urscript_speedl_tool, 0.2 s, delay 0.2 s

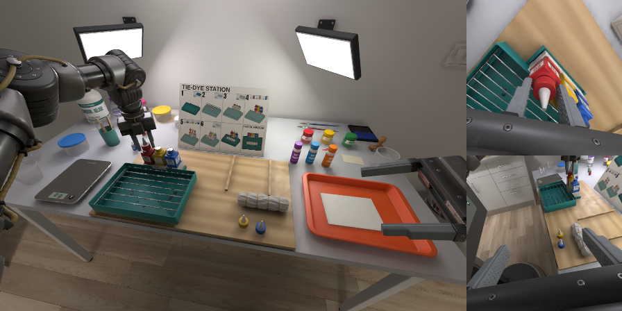R 251 259 194, -88 42 23, 24 -3 97, 110. L -333 424 553, 0 100 0, 91 0 41, 38. Camera 560, 0 65 76, 100 0 0

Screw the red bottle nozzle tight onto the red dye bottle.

speedl(in_tool([0.000, 0.000, 0.000, 0.00, 0.00, 0.00]), a=5) # right
rq_move(0) # right
speedl(in_tool([-0.004, -0.001, -0.001, 0.03, -0.01, -2.10]), a=5) # left
rq_move(167) # left
